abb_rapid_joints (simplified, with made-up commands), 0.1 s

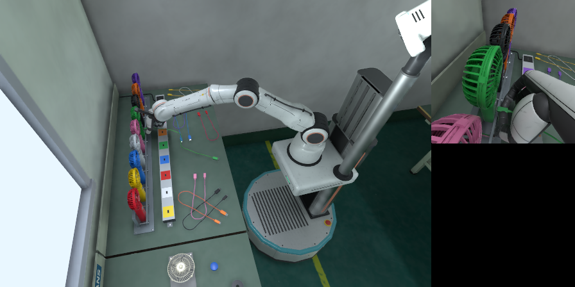R joints 23 56 60 154 -46 -55, 820 -395 60, 46 5 -88, -18 -97 -15, 0, tips 23 53 154, 26 80 156, 9 64 89, -14 61 79, -31 59 72. Torso joints 479. Base. Camera 675 661 1137, -15 -62 -77, -97 24 -1
MoveAbsJ [23.1,56.3,60.4,154.2,-46.4,-55.3], v10, fine, tool0;
g_MoveTo 0.0;
Set_thumb [23.5,52.6,153.8];
Set_index [25.9,79.7,156.5];
Set_middle [9.4,63.7,89.2];
Set_ring [-14.2,61.2,79.3];
Set_little [-31.1,59.2,71.8];
Set_torso [479.4];
Set_base [0.0,0.0,0.0];

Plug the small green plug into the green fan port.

MoveAbsJ [23.0,56.8,59.4,154.7,-46.9,-55.5], v40, fine, tool0;
Set_thumb [27.6,65.7,148.7];
Set_index [28.8,64.6,147.5];
Set_middle [9.3,63.7,89.3];
Set_ring [-14.4,61.6,79.0];
Set_little [-30.4,59.2,71.9];
Set_base [0.2,0.0,0.0];
